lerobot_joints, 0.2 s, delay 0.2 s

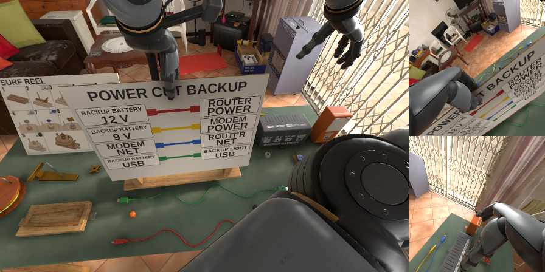R joints 100 135 -85 109 -109 106 -69, 330 -596 375, 28 -6 -96, -50 -86 -9, 96, tips 17 -13 122, 29 106 123, 6 107 125, -18 107 121. L joints 117 34 -75 90 -83 77 -125, 409 -167 388, -13 8 -99, -86 50 15, 0, tips 16 -40 123, 24 -54 124, 6 -54 124, -13 -53 121. Torso joints 663. Base. Head -35 50. Camera 114 -45 613, 53 -37 -77, -57 -82 0
{"right_j1.pos": 99.9, "right_j2.pos": 135.5, "right_j3.pos": -84.6, "right_j4.pos": 108.7, "right_j5.pos": -108.7, "right_j6.pos": 105.8, "right_j7.pos": -69.3, "right_grip.pos": 100, "right_thumb_x.pos": 16.9, "right_thumb_y.pos": -12.8, "right_thumb_z.pos": 121.9, "right_index_x.pos": 29.1, "right_index_y.pos": 106.1, "right_index_z.pos": 123.5, "right_middle_x.pos": 5.6, "right_middle_y.pos": 107.1, "right_middle_z.pos": 124.6, "right_ring_x.pos": -18.0, "right_ring_y.pos": 106.9, "right_ring_z.pos": 121.0, "left_j1.pos": 116.8, "left_j2.pos": 34.0, "left_j3.pos": -74.7, "left_j4.pos": 90.3, "left_j5.pos": -83.2, "left_j6.pos": 76.9, "left_j7.pos": -125.4, "left_grip.pos": 0, "left_thumb_x.pos": 16.1, "left_thumb_y.pos": -40.1, "left_thumb_z.pos": 122.8, "left_index_x.pos": 24.1, "left_index_y.pos": -54.2, "left_index_z.pos": 124.2, "left_middle_x.pos": 5.6, "left_middle_y.pos": -54.2, "left_middle_z.pos": 123.7, "left_ring_x.pos": -13.1, "left_ring_y.pos": -53.4, "left_ring_z.pos": 120.9, "t1.pos": 663.0, "forward.pos": 0.0, "left.pos": 0.0, "turn_left.pos": 0.0, "pan.pos": -35.0, "tilt.pos": 50.1}

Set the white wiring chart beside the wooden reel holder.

{"right_j1.pos": 99.9, "right_j2.pos": 135.5, "right_j3.pos": -84.6, "right_j4.pos": 108.7, "right_j5.pos": -108.7, "right_j6.pos": 105.8, "right_j7.pos": -69.3, "right_grip.pos": 100, "right_thumb_x.pos": 16.8, "right_thumb_y.pos": -12.7, "right_thumb_z.pos": 121.9, "right_index_x.pos": 29.1, "right_index_y.pos": 105.9, "right_index_z.pos": 123.5, "right_middle_x.pos": 5.6, "right_middle_y.pos": 107.0, "right_middle_z.pos": 124.6, "right_ring_x.pos": -18.0, "right_ring_y.pos": 106.8, "right_ring_z.pos": 121.1, "left_j1.pos": 118.1, "left_j2.pos": 33.9, "left_j3.pos": -73.3, "left_j4.pos": 87.9, "left_j5.pos": -81.5, "left_j6.pos": 79.0, "left_j7.pos": -127.3, "left_grip.pos": 0, "left_thumb_x.pos": 22.6, "left_thumb_y.pos": -77.8, "left_thumb_z.pos": 100.7, "left_index_x.pos": 22.1, "left_index_y.pos": -33.2, "left_index_z.pos": 113.3, "left_middle_x.pos": 5.6, "left_middle_y.pos": -43.9, "left_middle_z.pos": 118.3, "left_ring_x.pos": -12.2, "left_ring_y.pos": -47.6, "left_ring_z.pos": 118.3, "t1.pos": 663.1, "forward.pos": 0.1, "left.pos": 0.0, "turn_left.pos": 0.0, "pan.pos": -34.8, "tilt.pos": 50.0}
